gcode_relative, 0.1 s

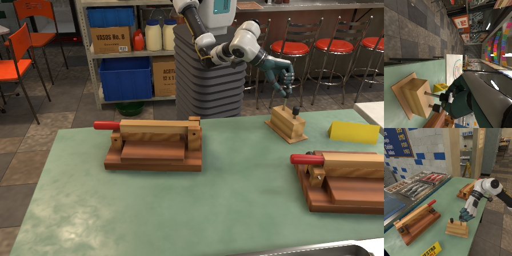R 658 -60 982, 69 13 -71, -19 98 0, 5, tips 15 33 124, 15 62 125, 6 44 67, -10 40 59, -21 39 54. Base. Camera 1381 -745 1479, -75 34 -57, 41 91 0

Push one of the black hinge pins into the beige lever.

G91 G1 X-1.4 Y-3.0 Z13.5 A0.4 B1.6 C-1.9 S0.0
M100 (little) -0.2 0.6 -1.2
